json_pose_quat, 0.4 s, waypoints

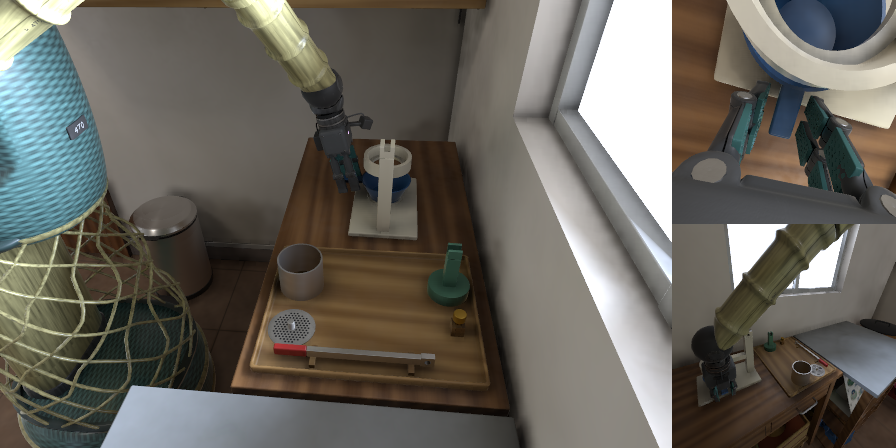R 728 148 57, 25 -1 -97, -1 -100 0, 40. Base. Camera 812 -774 655, -10 78 -62, 99 11 -2
{"arm": {"position": [0.728, 0.148, 0.057], "rotation": [0.002, 0.992, -0.007, 0.124], "gripper": 0.040}, "base": [0.000, 0.000, 0.000]}

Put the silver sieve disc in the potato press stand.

{"arm": {"position": [0.717, 0.138, 0.094], "rotation": [0.002, 0.993, 0.002, 0.119]}}
